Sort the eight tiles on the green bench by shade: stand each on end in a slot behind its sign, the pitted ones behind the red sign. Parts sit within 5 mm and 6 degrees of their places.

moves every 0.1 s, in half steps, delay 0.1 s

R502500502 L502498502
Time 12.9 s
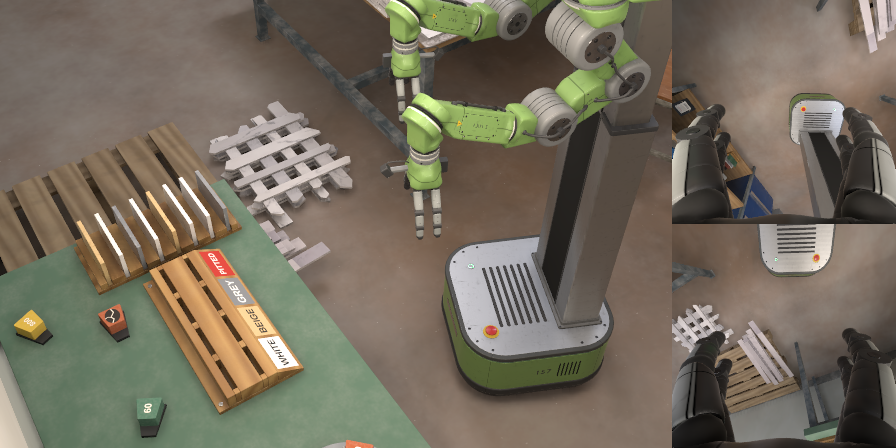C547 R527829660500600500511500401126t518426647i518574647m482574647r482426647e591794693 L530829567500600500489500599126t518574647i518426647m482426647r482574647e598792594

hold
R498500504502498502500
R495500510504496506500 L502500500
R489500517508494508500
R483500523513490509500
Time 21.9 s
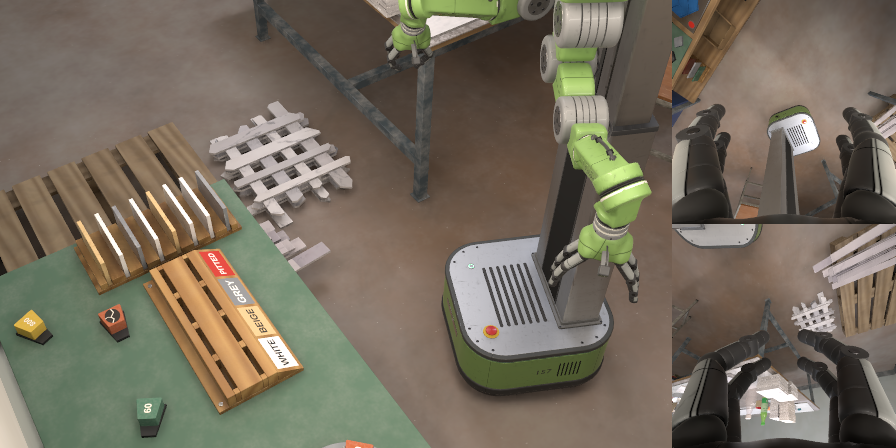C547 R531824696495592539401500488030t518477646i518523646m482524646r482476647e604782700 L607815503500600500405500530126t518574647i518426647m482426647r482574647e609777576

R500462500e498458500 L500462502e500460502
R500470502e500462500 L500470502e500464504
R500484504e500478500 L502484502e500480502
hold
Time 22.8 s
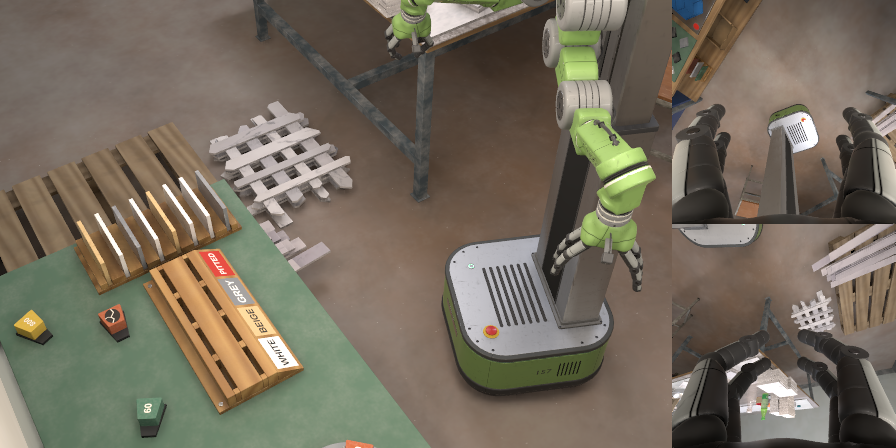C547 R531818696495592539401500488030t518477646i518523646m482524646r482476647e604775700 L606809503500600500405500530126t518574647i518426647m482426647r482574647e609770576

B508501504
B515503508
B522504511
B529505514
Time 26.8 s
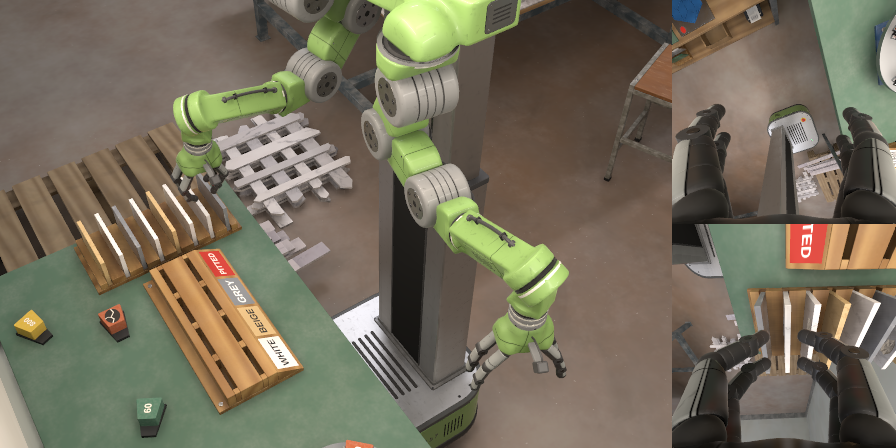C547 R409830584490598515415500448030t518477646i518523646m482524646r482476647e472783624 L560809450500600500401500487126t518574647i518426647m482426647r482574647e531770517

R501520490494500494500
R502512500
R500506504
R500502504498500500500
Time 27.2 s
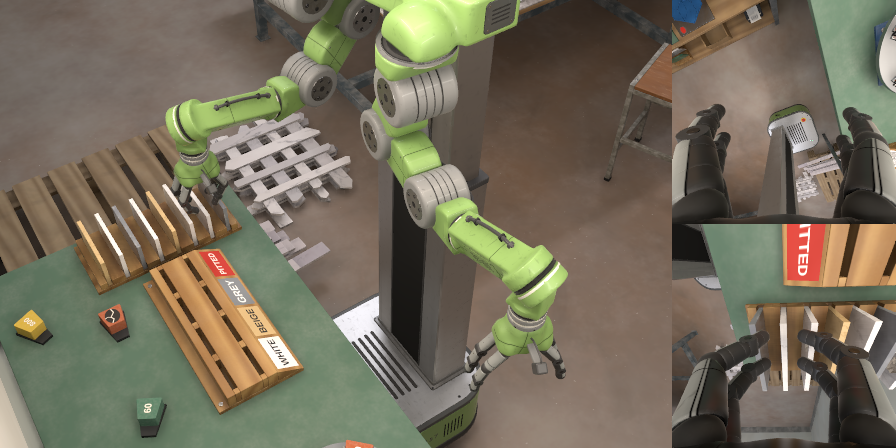C547 R409833583493599513414501448030t518477646i518523646m482524646r482476647e472784623 L560809450500600500401500487126t518574647i518426647m482426647r482574647e531770517

hold
hold
R500508502t500502500i500498500m500498500r500503500
R500516504t500504500i500495500m500495500r500505500
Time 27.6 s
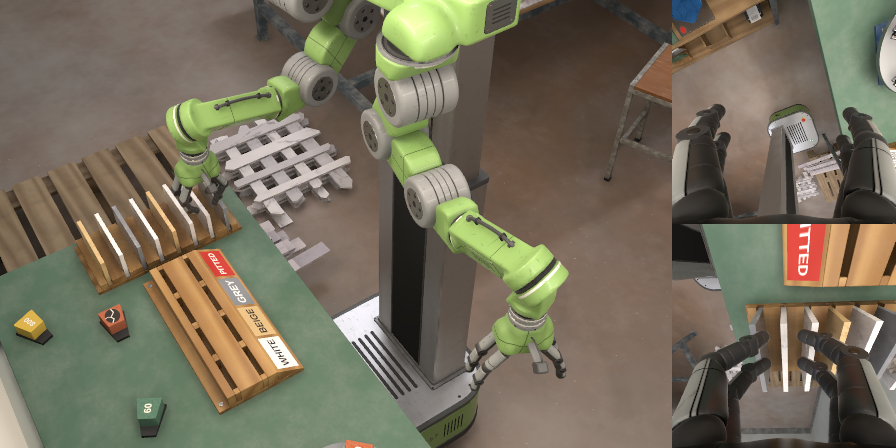C547 R409834583493599512414500448030t518477646i518523646m482523646r482476647e472784624 L560809450500600500401500487126t518574647i518426647m482426647r482574647e531770517

R500522506r500505500
R500524508t500504500i500495500m500495500r500505500
R500526508500500502500t500504500i500495500m500495500r500505500
R498524506t500504500i500495500m500495500r500505500
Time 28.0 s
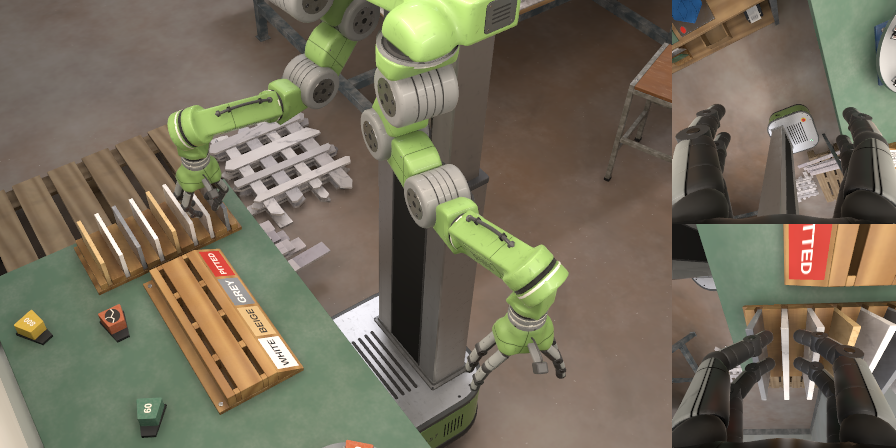C547 R409839584493599512414500448019t518482646i518517646m482518646r482482647e473786624 L560809450500600500401500487126t518574647i518426647m482426647r482574647e531770517

R498520504t500504500i500495500m500495500r500505500
R498514502t500504500i500495500m500495500r500505500
R500510502t500504500i500495500m500495500r500505500
R500508502t500504500i500495500m500495500r500505500
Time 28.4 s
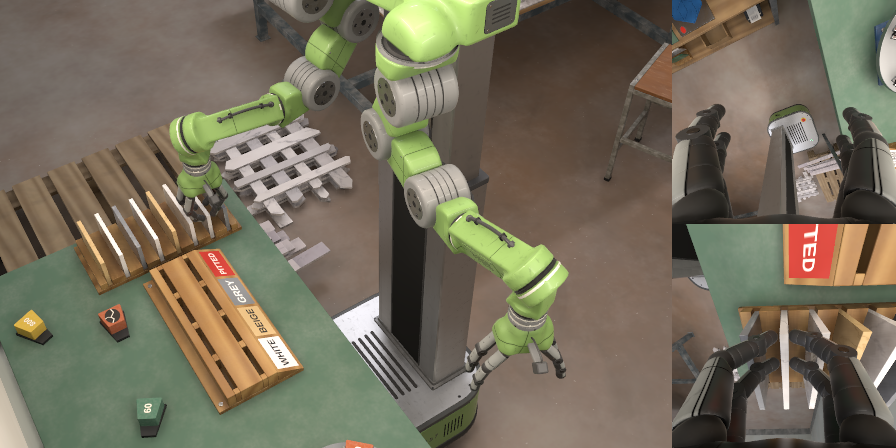C547 R409843584492599512414500448009t518487646i518512647m482512647r482488647e473788624 L560809450500600500401500487126t518574647i518426647m482426647r482574647e531770517

Rt500504500i500495500m500495500r500506500
Rt500503498i500494497m500494497r500507497
Rt500512494i500480490m500480490r500520490
Rt500521488i500468480m500468480r500532480
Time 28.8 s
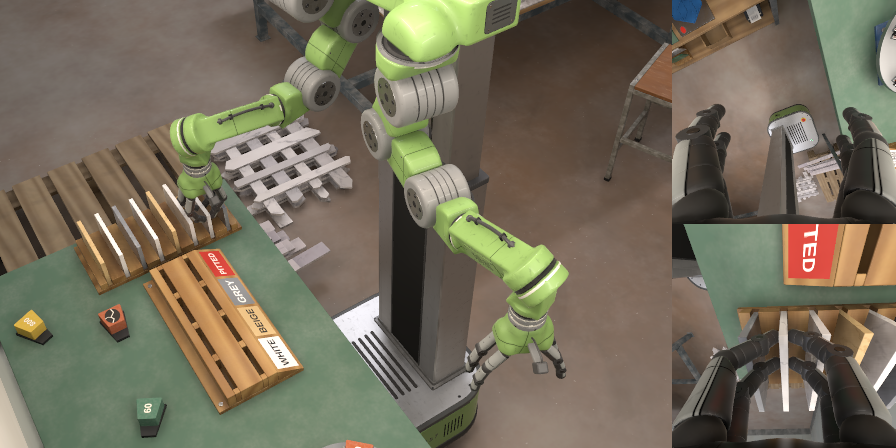C547 R409843584492599512414500448005t518489646i518510646m482510646r482489647e473788624 L560809450500600500401500487126t518574647i518426647m482426647r482574647e531770517

R498496502t500523487i500465478m500465478r500535477
R500480502i500466478m500466478
R502462500
R506448492498500500500
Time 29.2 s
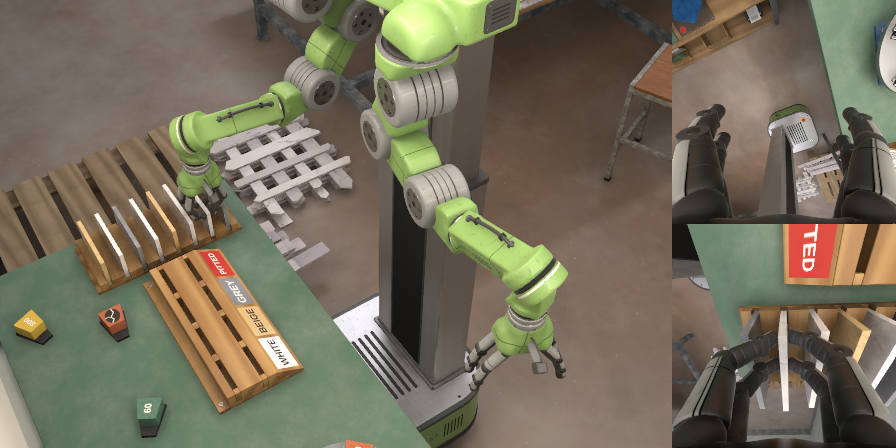C547 R409839584492599512414500448003t518490645i518509646m482509646r482490646e473786624 L560809450500600500401500487126t518574647i518426647m482426647r482574647e531770517

R511438477496500498500i500467479
R523434449490502495500
R536436422484502491500e477478481
R543438408477502485500e477488477
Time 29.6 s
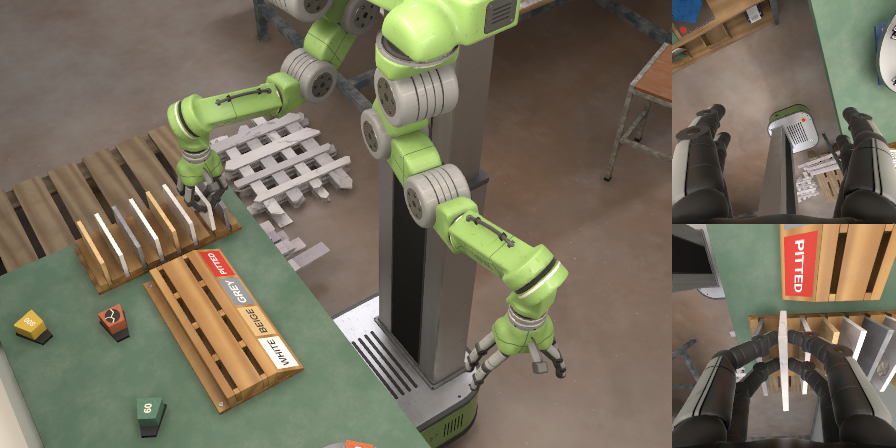C547 R414826573496600504414499449003t518490645i518509646m482509646r482490646e470781622 L560809450500600500401500487126t518574647i518426647m482426647r482574647e531770517

R545440402469502482500e477490475
R543444398461502476500e479496477
R543446398453502472500e479508479 Le500500500
R537452404444502469500e485516487
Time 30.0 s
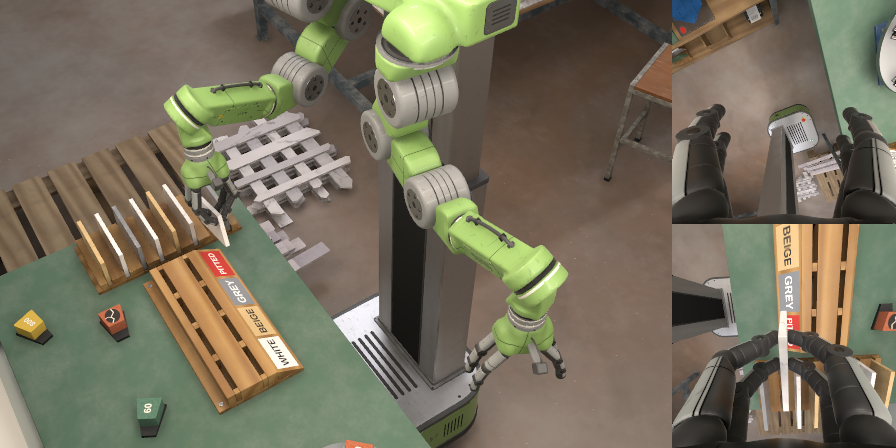C547 R424814549512596476413499450003t518490645i518509646m482509646r482490646e466781617 L560809450500600500401500487126t518574647i518426647m482426647r482574647e531770517

R529462410440502465500e488524495 Le500500500
R522476415438500463500
R518488415438498463500
R515502409438498463500
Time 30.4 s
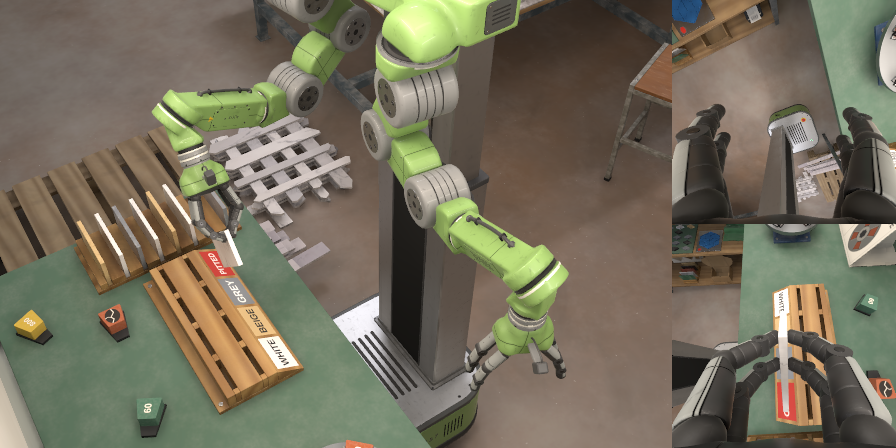C547 R430808529536570438413500450003t518490645i518509646m482509646r482490646e463787616 L560809450500600500401500487126t518574647i518426647m482426647r482574647e531770517

R515516399438500465500
R516530393444500469500
R519536395453500474500
R518534413463502480500
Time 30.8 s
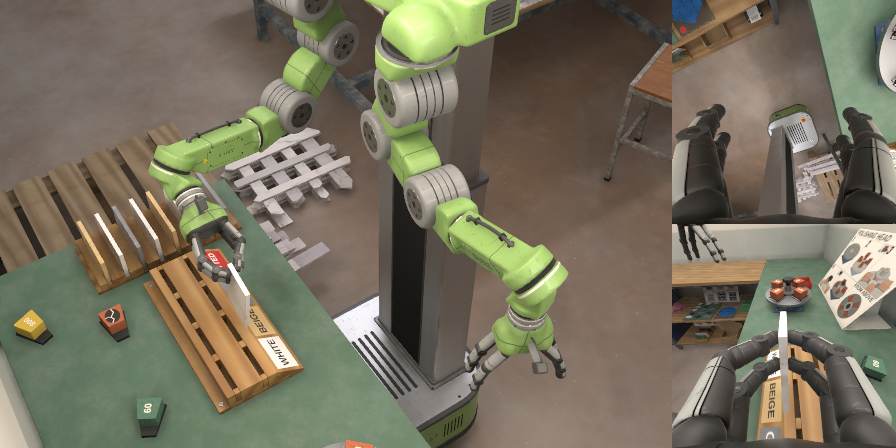C547 R435813505550531419415501448003t518490645i518509646m482509646r482490646e458795610 L560809450500600500401500487126t518574647i518426647m482426647r482574647e531770517

R515530435473502485500
R510520461482502491500
R505512482488502495500
R502508494
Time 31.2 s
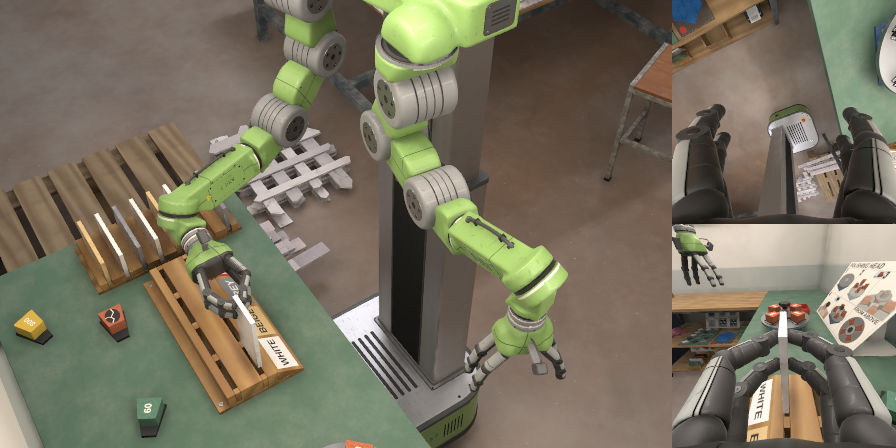C547 R437818494552515416415500448003t518490645i518509646m482509646r482490646e455797605 L560809450500600500401500487126t518574647i518426647m482426647r482574647e531770517

R500502500
hold
R500500502
hold
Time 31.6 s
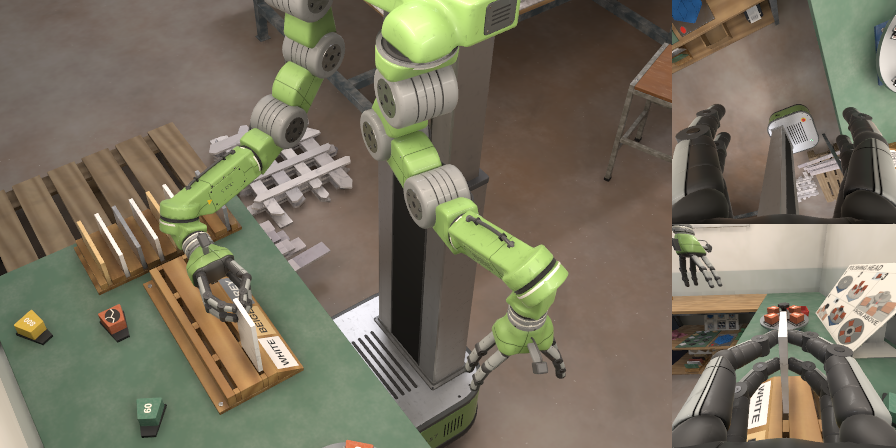C547 R437818494551514415414500448003t518490645i518509646m482509646r482490646e455797605 L560809450500600500401500487126t518574647i518426647m482426647r482574647e531770517

hold
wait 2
R502496506
R502494506
hold
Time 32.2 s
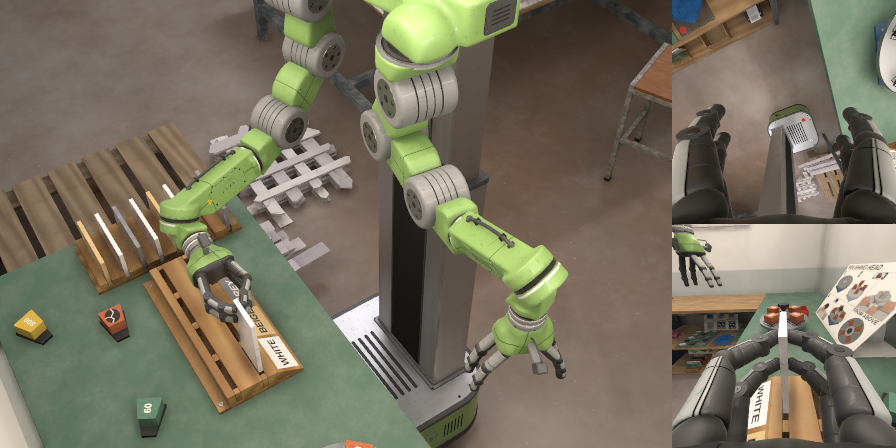C547 R437818494551514415414500448003t518490645i518509646m482509646r482490646e455797605 L560809450500600500401500487126t518574647i518426647m482426647r482574647e531770517

hold
hold
R500500504498500500500
R500502506
R500504508498498498500
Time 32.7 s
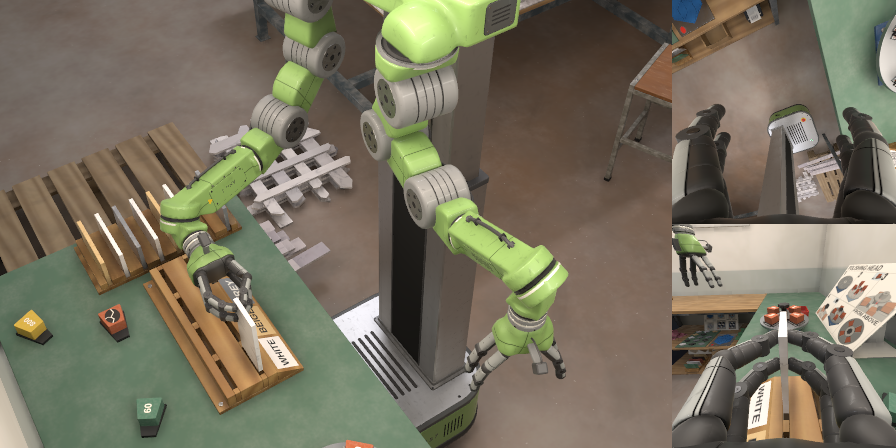C547 R437819494551514415414500448003t518490645i518509646m482509646r482490646e455797605 L560809450500600500401500487126t518574647i518426647m482426647r482574647e531770517

R500506508
R500508504
R500508502
R500508502
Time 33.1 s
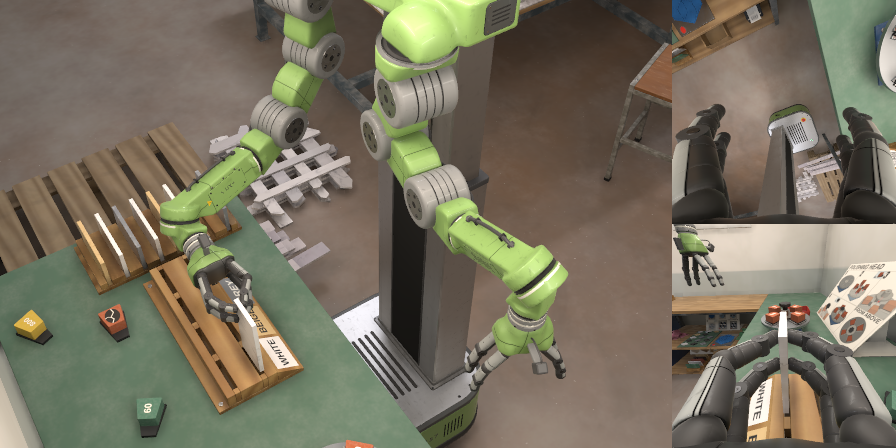C547 R437821495552513416415500448003t518490645i518509646m482509646r482490646e455798605 L560809450500600500401500487126t518574647i518426647m482426647r482574647e531770517

R500506504
R500506504
R500508504
R500508504
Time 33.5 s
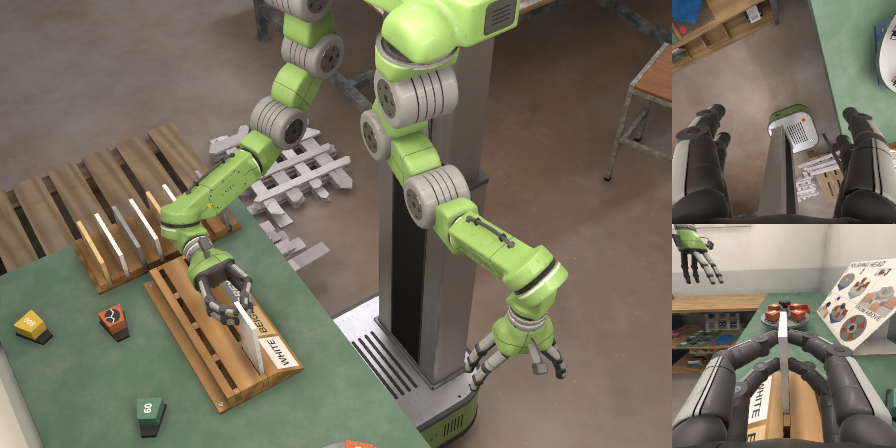C547 R437823495552513416415500448003t518490645i518509646m482509646r482490646e455798604 L560809450500600500401500487126t518574647i518426647m482426647r482574647e531770517

R502508502
R502508502
R500508504
R500508504
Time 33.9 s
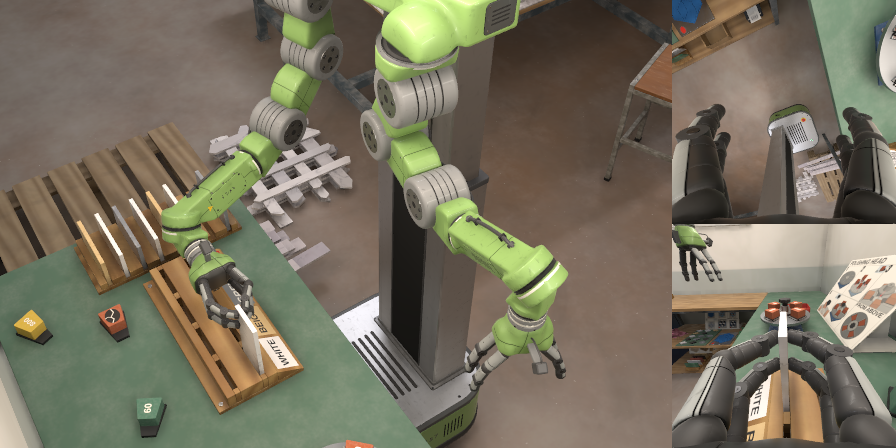C547 R437825495552513416415500448003t518490645i518509646m482509646r482490646e454798604 L560809450500600500401500487126t518574647i518426647m482426647r482574647e531770517

R500508504
R500508502
R502508502
R502508504
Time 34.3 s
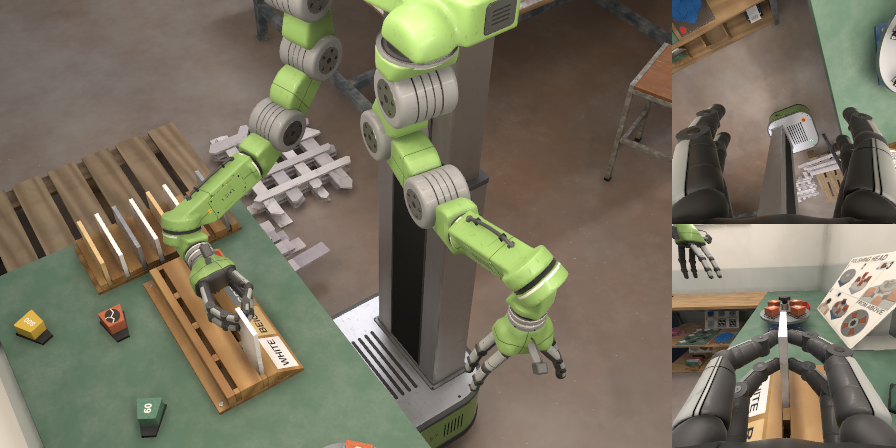C547 R437827495552513416415500448003t518490645i518509646m482509646r482490646e454799604 L560809450500600500401500487126t518574647i518426647m482426647r482574647e531770517

R500508504
R500508504
R500506502
R500506502
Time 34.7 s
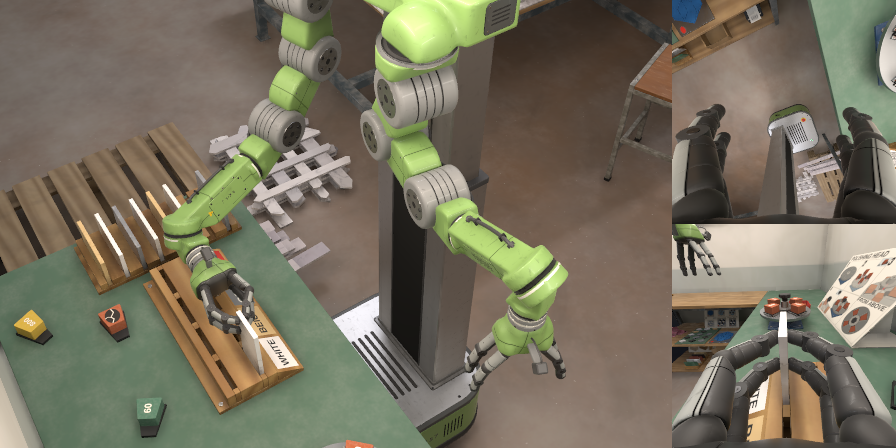C547 R437830495552513416415500448003t518490645i518509646m482509646r482490646e453799603 L560809450500600500401500487126t518574647i518426647m482426647r482574647e531770517

hold
hold
hold
R502504504t500519491i500471483m500471483r500530482
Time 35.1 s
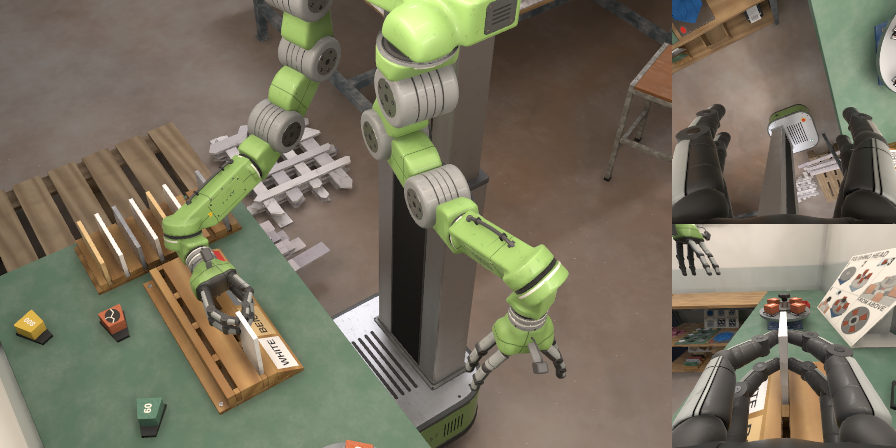C547 R437830495552513415415500448003t519490645i518509646m482509646r482490646e453799603 L560809450500600500401500487126t518574647i518426647m482426647r482574647e531770517

R502502504t500508497i500487494m500487494r500514494
Rt500499500i500500501m500500501r500500501
R500500506i500501500m500501500r500499500
R493498518t500498500i500501500m500501500r500499500
R484494535502500502500i500502499m500501499r500499499
R467492556510500507500t500496499i500504499m500504499r500496499
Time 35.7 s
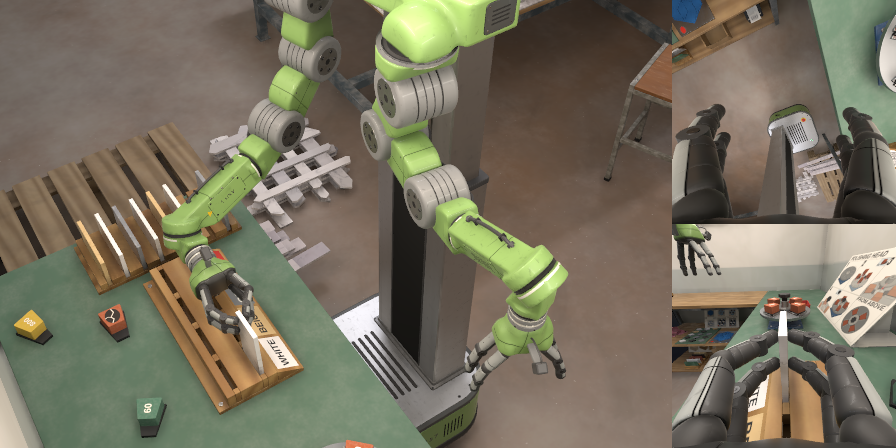C547 R436830497552513416415500448008t518487646i518512647m482512647r482488647e454799605 L560809450500600501401500487126t518574647i518426647m482426647r482574647e531770517

R450490575521498515500t500489500i500512500m500512500r500488500
R435490592537498524500t500490500r500489500
R427492598552500531500t500493501
R423494598560500535500
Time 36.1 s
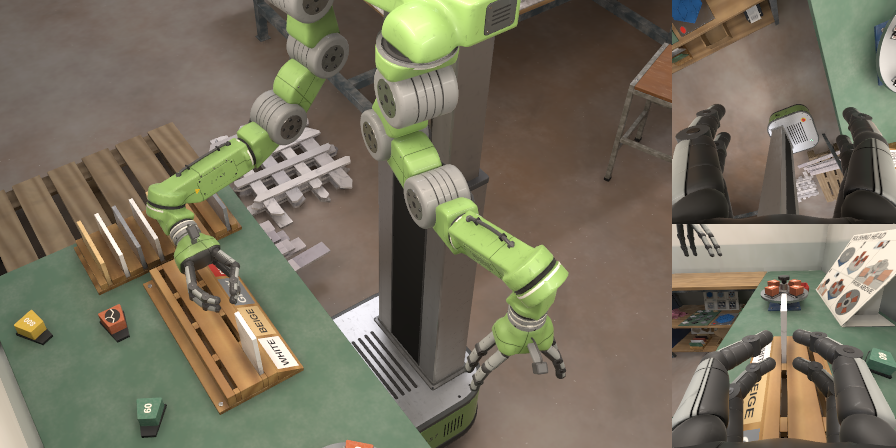C547 R424828514548538421415499448028t518478646i518521647m482521646r482478647e454796611 L560809450500600500401500487126t518574647i518426647m482426647r482574647e531770517

R421496598564500537500
R421498596564500539500
R421498596564500539500
R421496596564500539500
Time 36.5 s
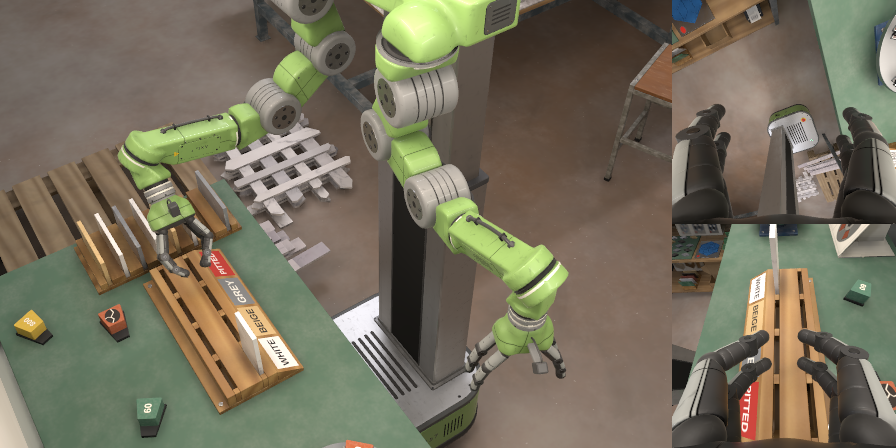C547 R406829536531580448415500448031t518476646i518524647m482524646r482476646e450789609 L560809450500600500401500487126t518574647i518426647m482426647r482574647e531770517

R423496594562500539500
R430498588560500537500
R438500577556500533500
R451504563545500528500
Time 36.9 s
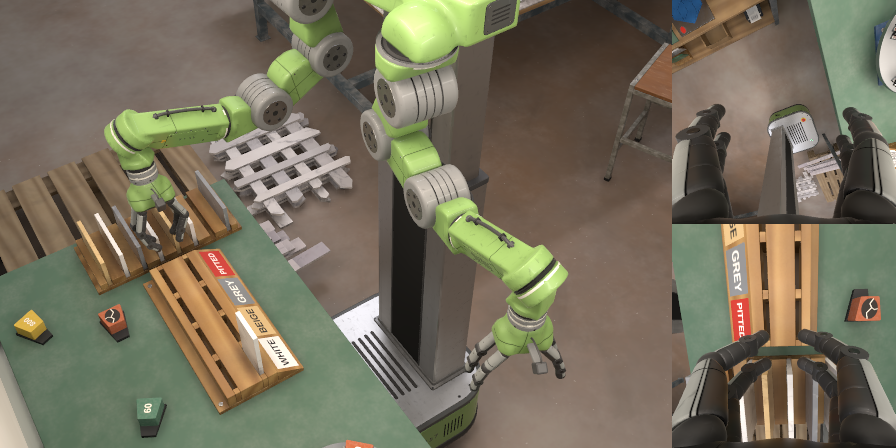C547 R389830557507599489414500448031t518476646i518524647m482524646r482476646e447785606 L560809450500600500401500487126t518574647i518426647m482426647r482574647e531770517

R466508546533500520500
R480508531521500513500
R491506518512500507500
R497506510
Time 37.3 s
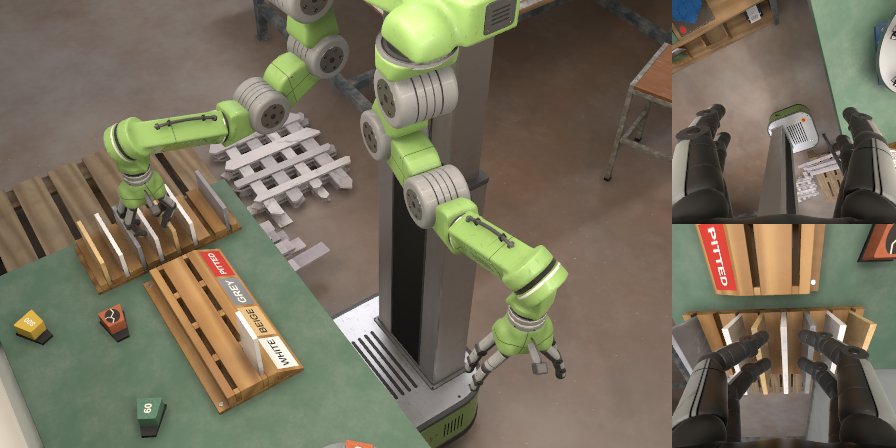C547 R382832566494599510414500449031t518476646i518524647m482524646r482476646e447786605 L560809450500600500401500487126t518574647i518426647m482426647r482574647e531770517

R498504504502498502500
hold
hold
hold
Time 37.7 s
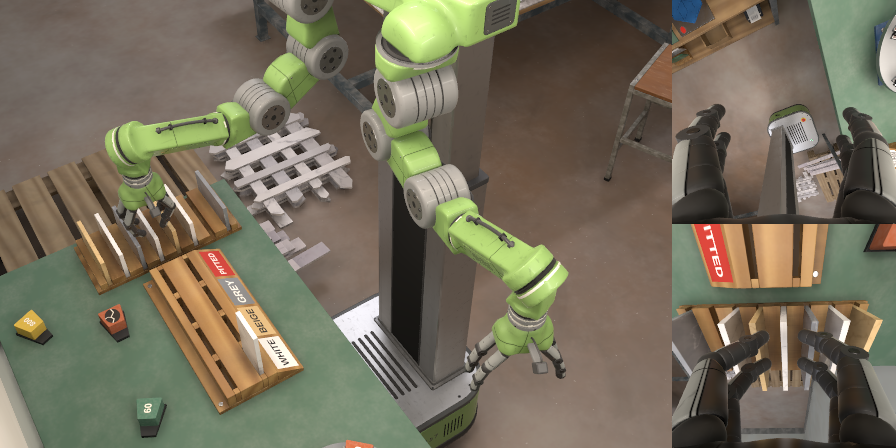C547 R382833566493599512415500448031t518476646i518524647m482524646r482476646e447786604 L560809450500600500401500487126t518574647i518426647m482426647r482574647e531770517

hold
R502500502
hold
hold
R500500502
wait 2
R502508504t500504500i500495500m500495500r500505500
R502518506500502502500
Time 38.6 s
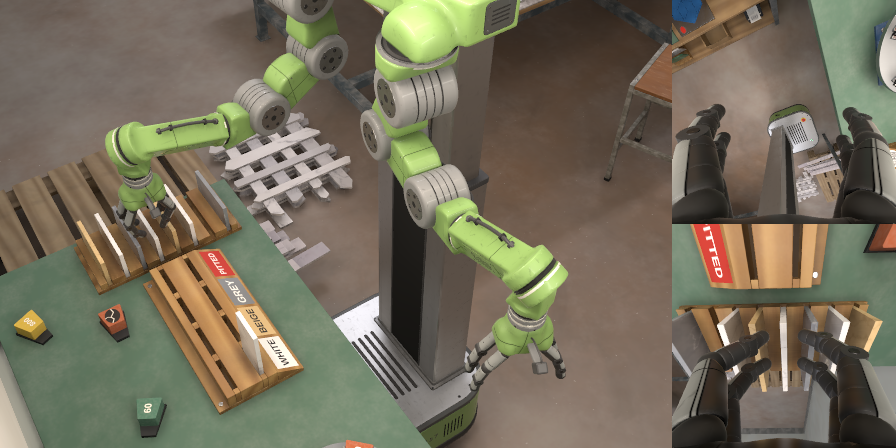C547 R382833566493599512415500448031t518476646i518524647m482524646r482476646e447787604 L560809450500600500401500487126t518574647i518426647m482426647r482574647e531770517

R500522506t500504500i500495500
R500522506t500504500i500495500m500495500r500505500
R500524506t500504500i500495500m500495500r500505500
R500526504t500504500i500495500m500495500
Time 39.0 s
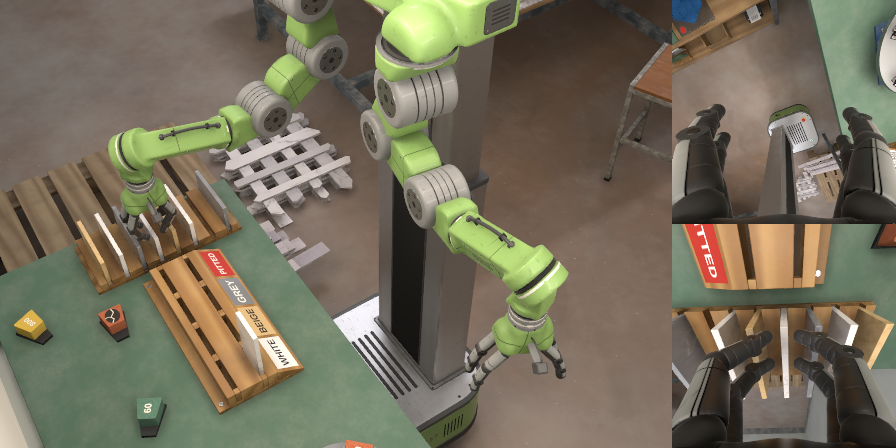C547 R382838567493599512414500449020t518482646i518518647m482518647r482482646e448789605 L560809450500600500401500487126t518574647i518426647m482426647r482574647e531770517

R498522504t500504500i500495500m500495500r500505500
R498514504t500504500i500495500m500495500r500505500
R500510504t500504500i500495500m500495500r500505500
R500506504t500504500i500495500m500495500r500505500
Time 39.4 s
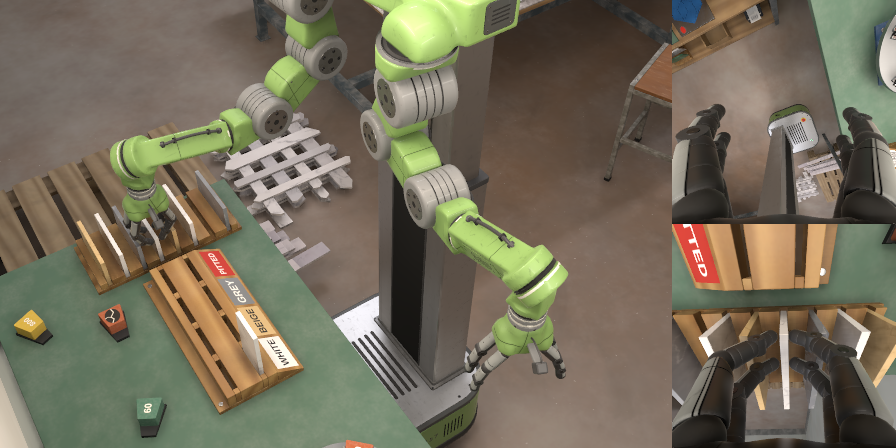C547 R382842567493599512414500449009t518487646i518512647m482512647r482488647e448791605 L560809450500600500401500487126t518574647i518426647m482426647r482574647e531770517

Rt500504500i500499500m500499500r500500499
Rt500504498i500491496m500492496r500508496
Rt500514493i500478488m500478488r500522489
Rt500522487i500466478m500466479r500533480
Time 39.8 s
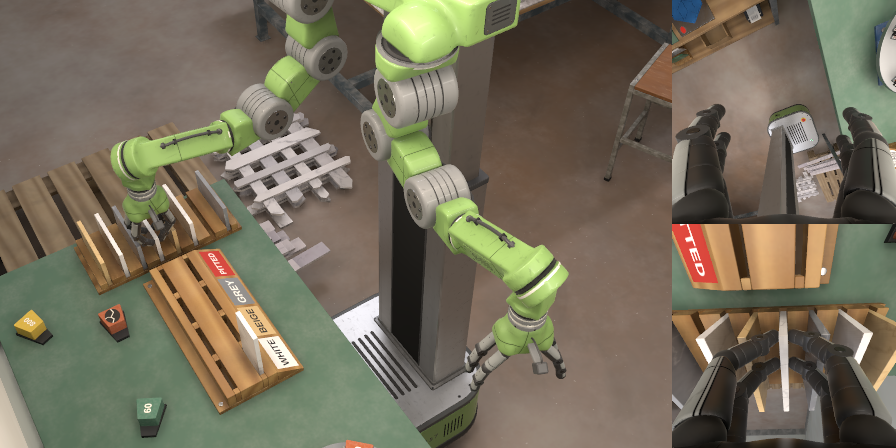C547 R382843567492599512414500449006t519489646i518510647m482511646r482489646e448791605 L560809450500600500401500487126t518574647i518426647m482426647r482574647e531770517

R500496502t500523486i500465477m500466478r500535478
R500478502i500466478r500534479e498500498 Le500498500
R502456500498500500500t500522487r500533479
R507434490496500498500t500522488
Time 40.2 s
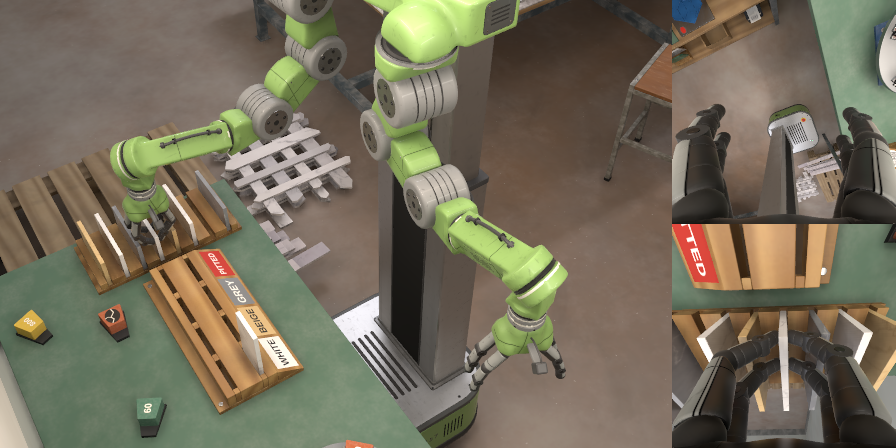C547 R382840567493599512414500449003t519490645i518509646m482510646r482491646e448790605 L560809450500600501401500487126t518574647i518426647m482426647r482574647e531770517

R517418473492498494500
R527410447481498487500
R538408426471498481500
R546412414463498476500
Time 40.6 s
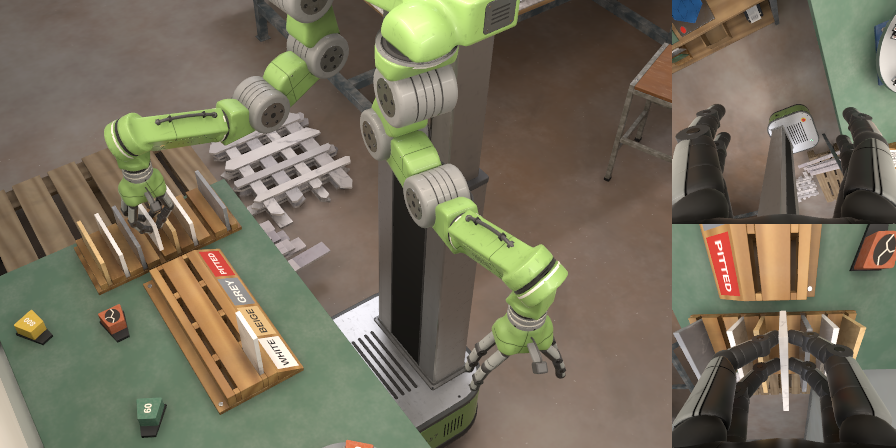C547 R386823558499600501415499448003t519490645i518509646m482510646r482491645e446780603 L560809450500600500401500487126t518574647i518426647m482426647r482574647e531770517

R551418407454498470500
R553430403446500465500
R555444403440500461500
R555466401438500461500
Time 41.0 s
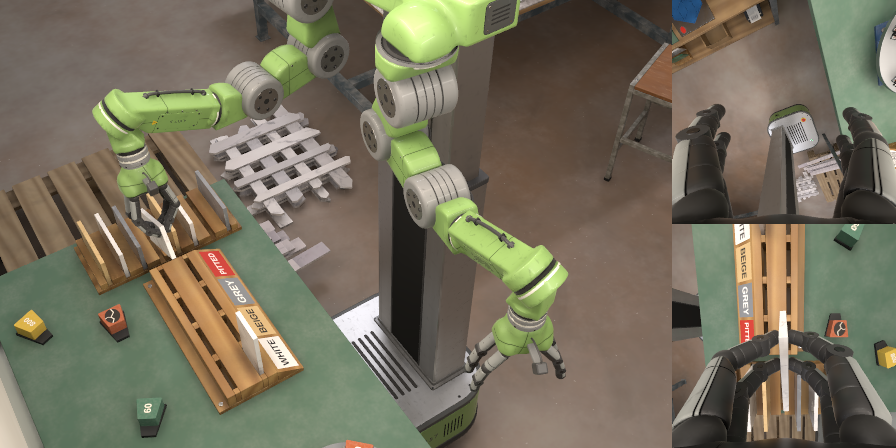C547 R398807536521592466415500447003t519490645i518509646m482510646r482491645e443773602 L560809450500600501401500487126t518574647i518426647m482426647r482574647e531770517

R557488399436500459500
R559510397436500461500
R559526393438502463500
R561540393444502467500
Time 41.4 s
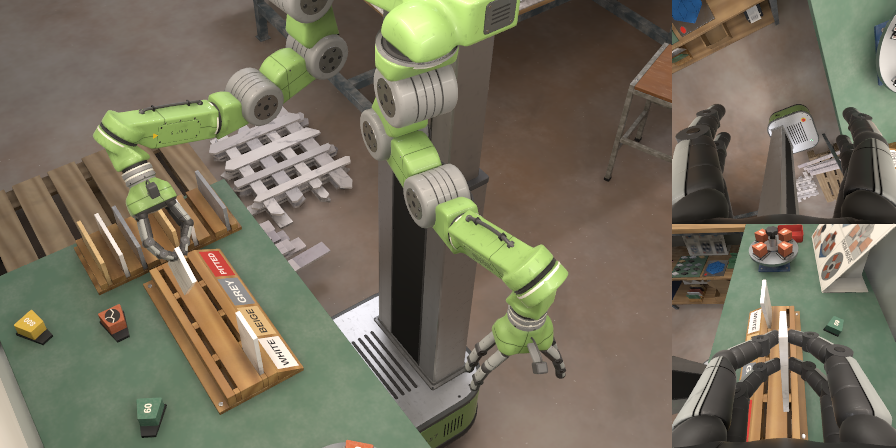C547 R411806512544558431415500447003t518490645i518509646m482510646r482491645e444782602 L560809450500600500401500487126t518574647i518426647m482426647r482574647e531770517

R557550397450502471500
R546548416461504476500
R535540436471504483500
R522526461479502489500
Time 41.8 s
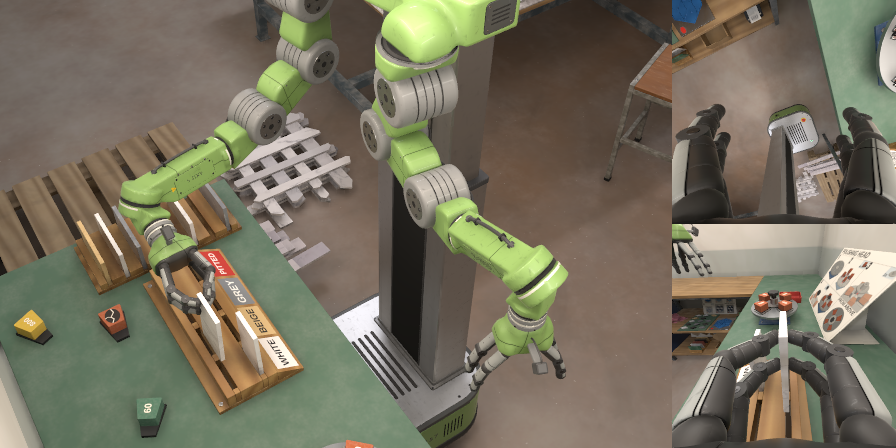C547 R422815491552523418415501447003t518490645i518509646m482510646r482491645e444789596 L560809449500600500401500487126t518574647i518426647m482426647r482574647e531770517

R513514481486502493500
R506506494
R502504500
hold
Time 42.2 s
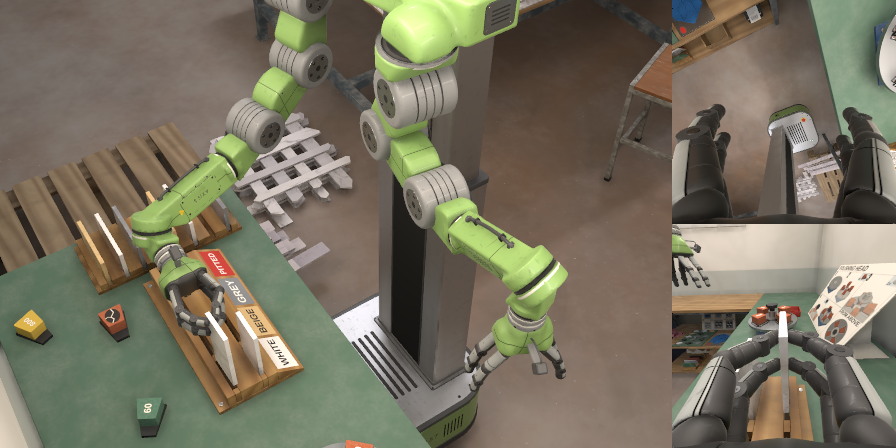C547 R425818486552514416415500447003t518490645i518509646m482510646r482491645e443790594 L560809450500600500401500487126t518574647i518426647m482426647r482574647e531770517

hold
hold
R500498504
R498502508498502500500
R496504508498504500500
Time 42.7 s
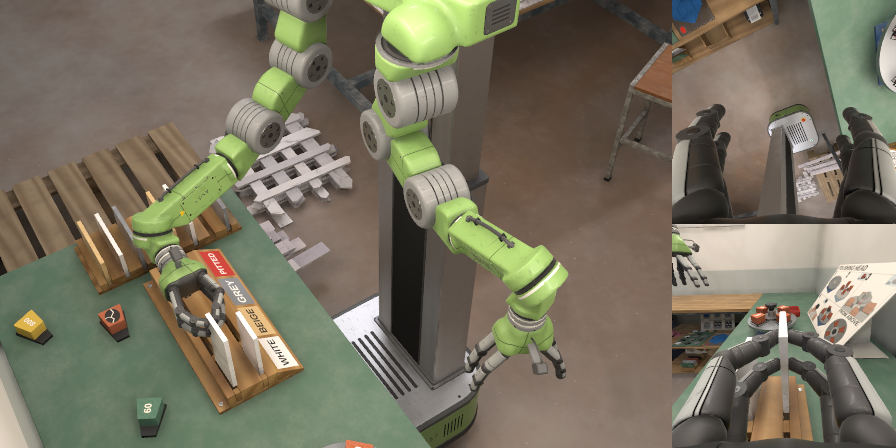C547 R425819486552514416415500448003t518490645i518509646m482510646r482491645e444791594 L560809450500600501401500487126t518574647i518426647m482426647r482574647e531770517

R498504506
R500504504
R500506504
R500506504
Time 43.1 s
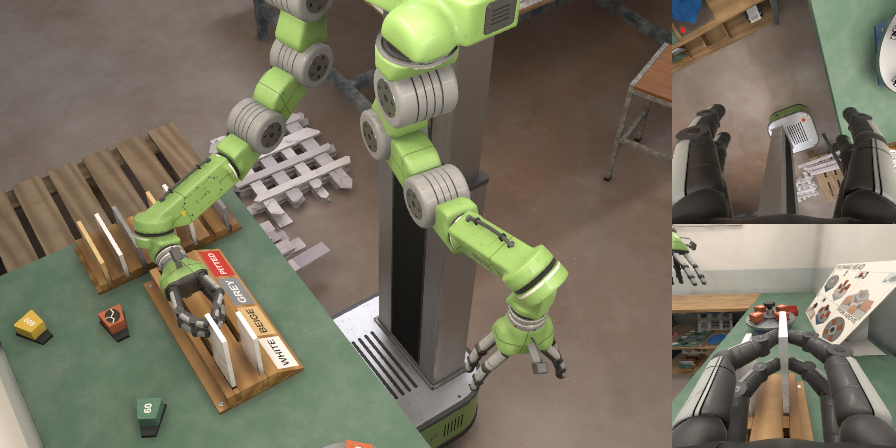C547 R424821487550514415414500449003t518490645i518509646m482510646r482491645e444791594 L560809450500600500401500487126t518574647i518426647m482426647r482574647e531770517

R500508504
R500508504
R502508504
R502508502
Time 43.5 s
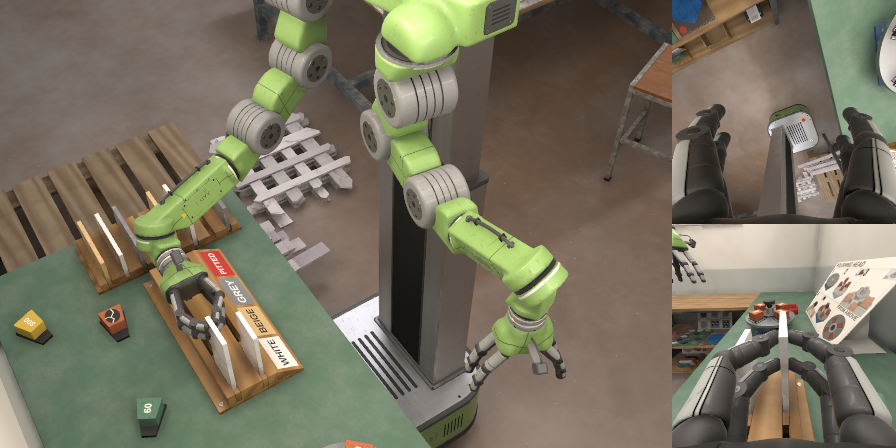C547 R424823487550514415414500449003t518490645i518509646m482510646r482491645e444791594 L560809450500600501401500487126t518574647i518426647m482426647r482574647e531770517

R500508502
R500506502
R500508504
R500508504
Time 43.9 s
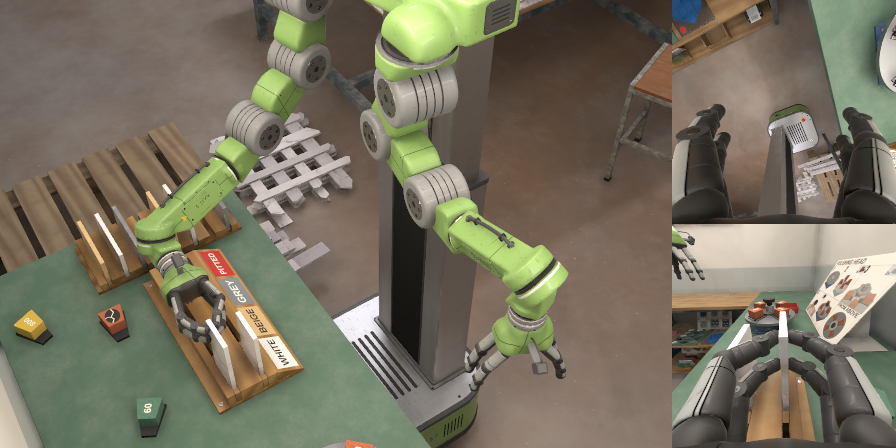C547 R424825487551514415414500449003t518490645i518509646m482510646r482491645e443792594 L560809450500600500401500487126t518574647i518426647m482426647r482574647e531770517

R500508504
R502508504
R502508502
R500506502
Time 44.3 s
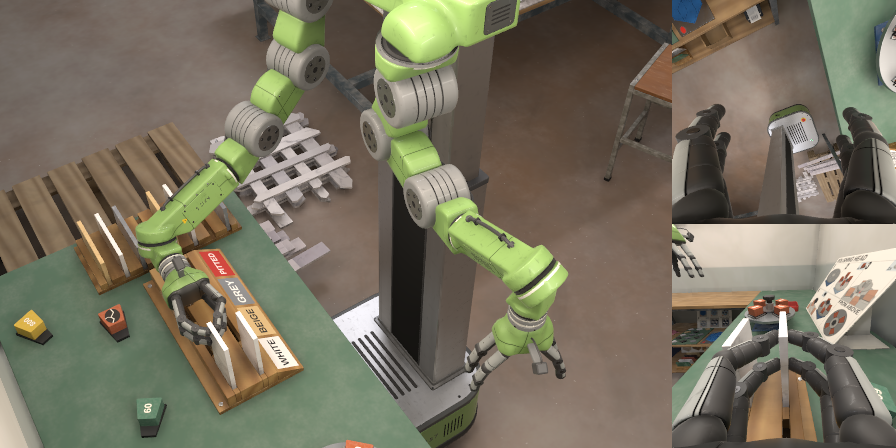C547 R424828487550514415414500449003t518490645i518509646m482510646r482491645e443792593 L560809450500600500401500487126t518574647i518426647m482426647r482574647e531770517

R500506502
R500508504
R500508504
R500506504
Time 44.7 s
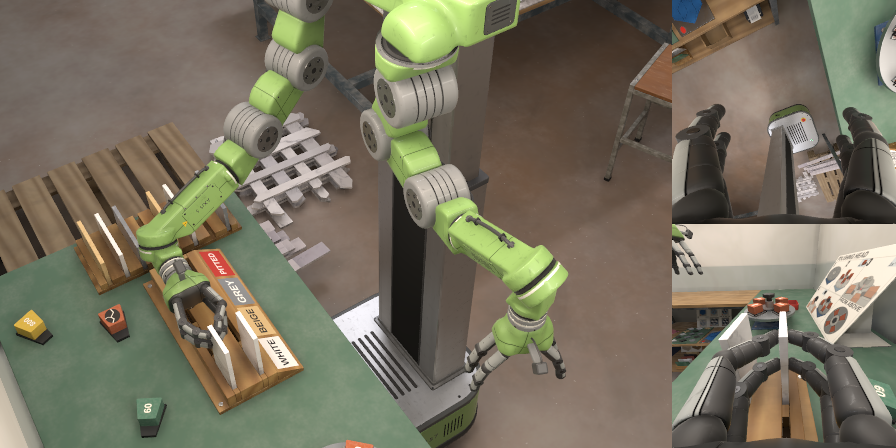C547 R424830487550514415414500449003t518490645i518509646m482509646r482491645e442792592 L560809450500600500401500487126t518574647i518426647m482426647r482574647e531770517

hold
R500498502
R500498502
hold
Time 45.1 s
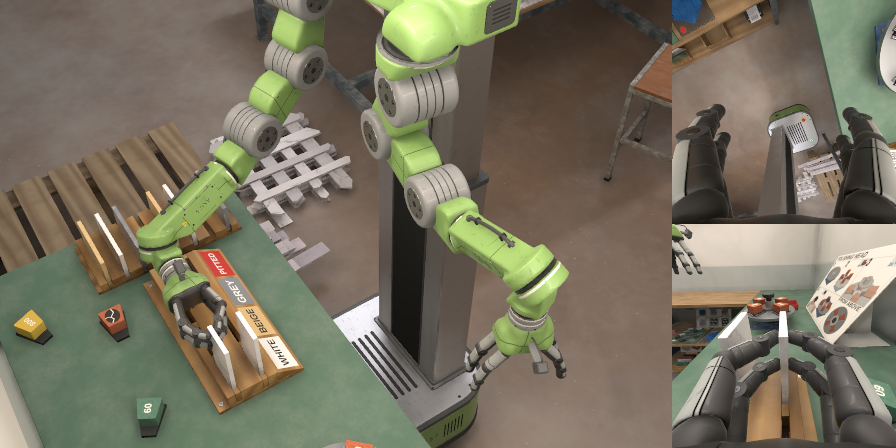C547 R424830487550514415414500449003t519490645i518509646m482509646r482491645e442792592 L560809450500600500401500487126t518574647i518426647m482426647r482574647e531770517

R502498504
hold
hold
Rt500517491i500473485m500473485r500525486
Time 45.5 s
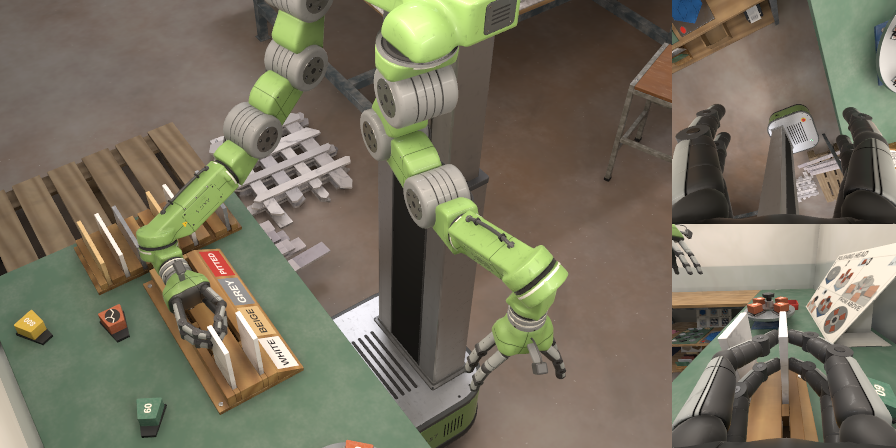C547 R424830487550514415414500449003t519490645i518509646m482509646r482491645e442792592 L560809450500600500401500487126t518574647i518426647m482426647r482574647e531770517

R502496504t500506497i500490496m500490496r500509496
R502494504t500499500i500501500m500501500r500499500
R498494506t500499500m500501500
R491492516t500499500i500502500m500502500r500499500
